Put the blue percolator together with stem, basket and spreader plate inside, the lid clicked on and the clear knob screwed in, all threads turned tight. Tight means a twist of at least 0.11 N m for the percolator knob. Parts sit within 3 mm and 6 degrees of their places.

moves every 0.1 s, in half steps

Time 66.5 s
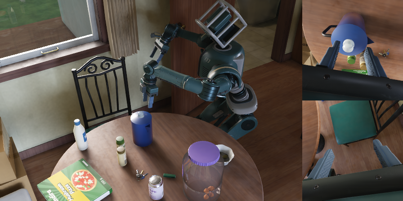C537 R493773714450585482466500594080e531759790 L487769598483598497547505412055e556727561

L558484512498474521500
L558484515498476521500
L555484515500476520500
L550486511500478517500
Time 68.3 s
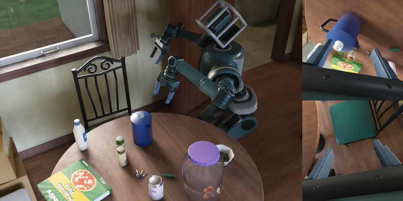C537 R493773714450585482466500594080e531759790 L503765602463592490564518426080e572731554

hold
hold
hold
hold
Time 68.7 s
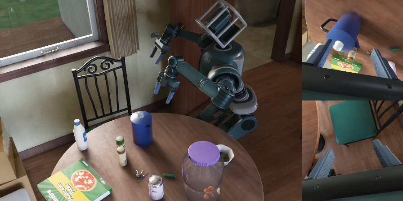C537 R493773714450585482466500594080e531759790 L503765602463592490564518426080e572731554

done
